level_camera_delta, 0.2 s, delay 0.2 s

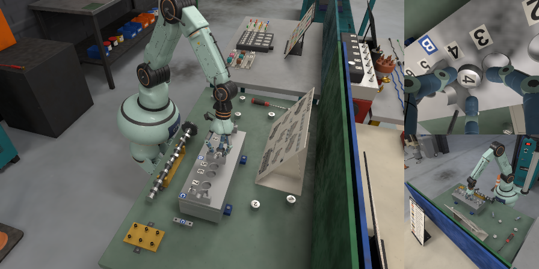R 52 800 811, -9 97 -22, 98 13 18, 41, tips 0 -29 147, 25 14 146, -25 15 147. Base. Camera 945, -1 66 75, 100 2 0

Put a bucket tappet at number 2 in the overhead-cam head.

R531425507500500500504t500498500i501500500m498501500 B500500500
